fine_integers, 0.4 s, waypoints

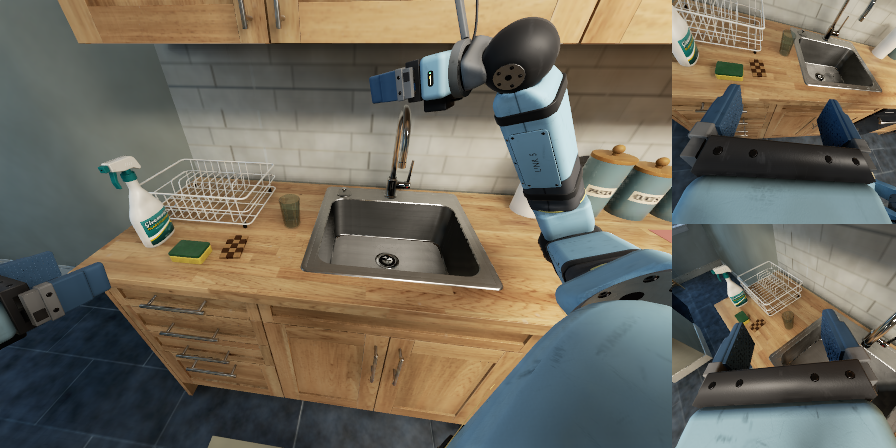R 457 -425 455, 96 15 -24, 17 -98 7, 84. L 534 85 265, 53 -80 -26, -82 -57 9, 94. Camera 137 -53 510, 64 -50 -58, -61 -79 0
45737,-42503,45534,-24182,-2741,-19129,8402,53440,8542,26511,18908,-9052,13747,9400

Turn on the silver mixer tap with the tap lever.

46935,-50425,39699,-26269,-1264,-16901,6404,53444,8524,26501,18915,-9050,13744,9400
